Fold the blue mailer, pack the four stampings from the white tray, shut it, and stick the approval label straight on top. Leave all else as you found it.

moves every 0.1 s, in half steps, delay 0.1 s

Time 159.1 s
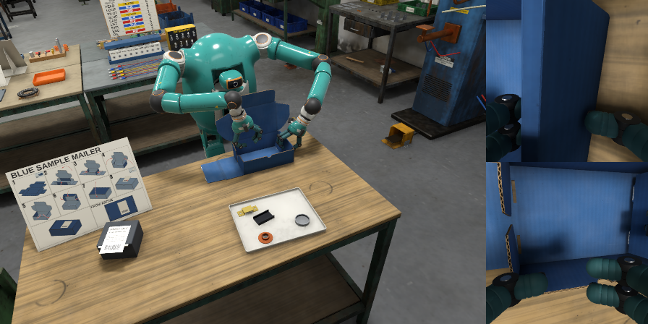C537 R492701548522597514590474535030t500476630i512523630m488523630e408647556 L534725571446583486578555530027t500523629i512479631m488478630e587656648

R393520472501498508500
R397528465499498509500
R398532462499500509500 Lt500499500
R405532464498500507500e440494517 Lm500502500
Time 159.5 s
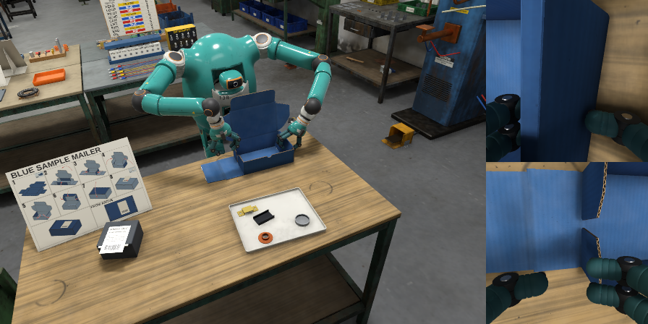C537 R468705541517598514591479535030t500476630i512523630m488523630e390647558 L534726571446583486578555530027t500523630i512479631m488479630e587656648

R442520477498500505500
R483508494
R502504499501500502500
hold
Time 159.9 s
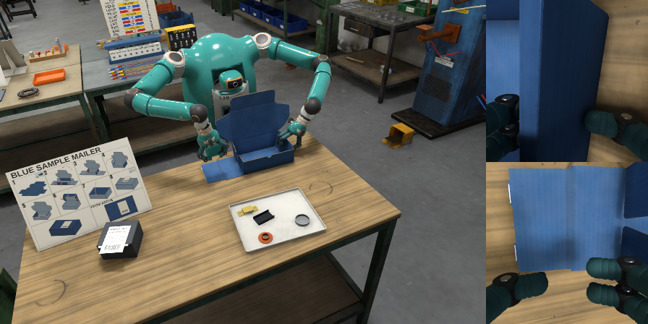C537 R458708537514598513592482535030t500476630i512523630m488523630e381646560 L534726571446583486578555530027t500523630i512479631m488479631e587656648

R500502500
R501500504499500503500t500495500i500505501m500505500 Lt500499499
R516496520498502516500t500491500i500509500m500509500 L500504500502502499500
R531492535495504532500i500508500 L500504500501504497500
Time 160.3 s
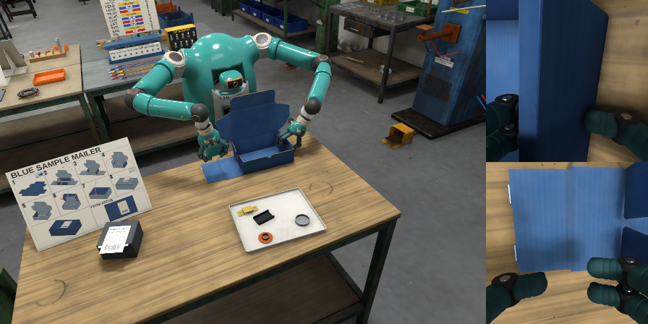C537 R458708538512599512592485535033t500474630i512525630m488525631e382646560 L534726571446583487578555530027t500522630i512479631m488479631e587656648

R537490541493504539500 L502504499500504496500
R535490542493506539500 L503502501502504495500
R533496541493506539500 L503502501504504494500
R530506538494504534500 L502502499502502495500
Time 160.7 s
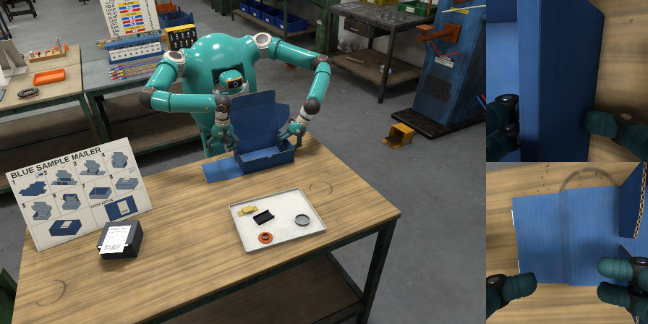C537 R465705547484598507594513531047t500467629i512531630m488532631e398644556 L534726571449585490581552528026t500522629i512479631m488479631e586655646

R520520524496502523500 L502502499502502495500e496488491
R510530509 L502502499502504495500
R503530501501500502500 L500502500m500501500
R498528501
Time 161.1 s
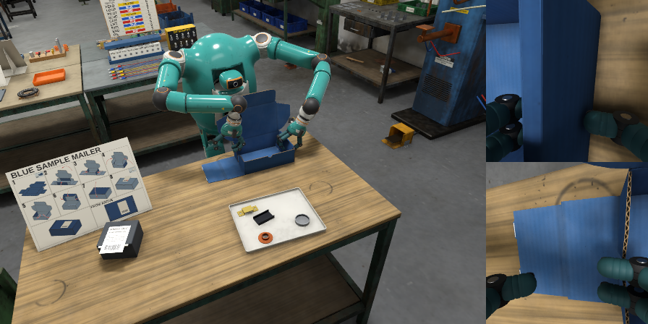C537 R469709551470595505592527530047t500467630i512531630m488532631e412645555 L535726571452587492583548527026t500522629i512479631m488479631e585653644

R501524502500500500500
R501522502 Lt500500501
R500520500
R500518500 Lm500500499
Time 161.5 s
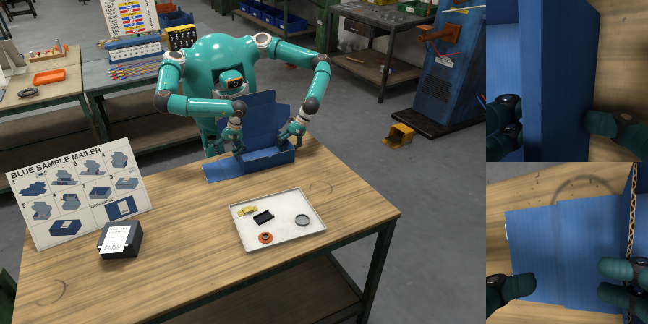C537 R469714552470595505592527530047t500467630i512531630m488531630e412648556 L535726571452587492583548527026t500522629i512479631m488479631e585653644

R499522498i500501501
R497526499m500503502 L500504500500500500500
Ri500504503
Rm500506504
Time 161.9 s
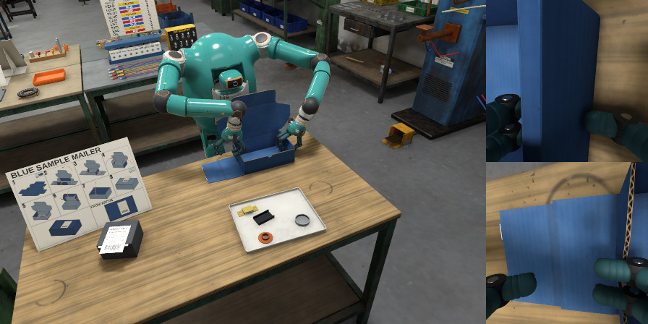C537 R469715552473596505592525530043t500467630i512528628m488527628e411649556 L534726572452587492583548527026t500522630i512479631m488479630e585653644

Ri500506504m500507504 Lm500500501
Ri500507504m500508505
Ri500508505m500509505 L500498496t500500499
Ri500508505m500510505 Li500501499
